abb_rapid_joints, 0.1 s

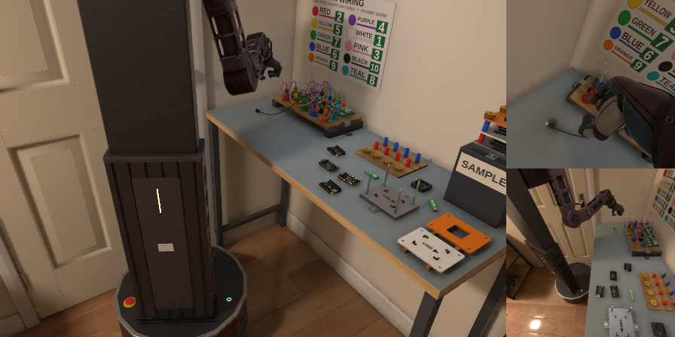R joints -14 13 19 115 0 -67 48, 382 -346 953, 22 13 -97, 60 -80 3, 11, tips 14 22 91, 14 56 92, 5 36 62, -8 33 55, -18 33 50. Torso joints 867. Base. Camera -1058 -228 1446, 85 -4 -53, -4 -100 1
MoveAbsJ [-14.2,12.8,18.6,114.9,0.2,-66.8,47.6], vmax, fine, tool0;
g_MoveTo 11.2;
Set_thumb [14.2,22.5,90.7];
Set_index [14.3,56.3,91.6];
Set_middle [5.2,36.2,62.1];
Set_ring [-8.1,33.5,55.4];
Set_little [-17.7,33.1,49.6];
Set_torso [867.4];
Set_base [0.0,0.0,0.0];

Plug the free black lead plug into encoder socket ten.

MoveAbsJ [-9.4,12.1,11.9,102.1,-5.8,-61.2,51.5], vmax, fine, tool0;
g_MoveTo 11.6;
Set_thumb [14.2,22.4,90.7];
Set_index [14.4,56.8,91.6];
Set_middle [5.2,36.3,61.4];
Set_ring [-8.1,33.5,55.5];
Set_little [-17.6,33.1,49.7];
Set_base [0.1,0.0,0.0];
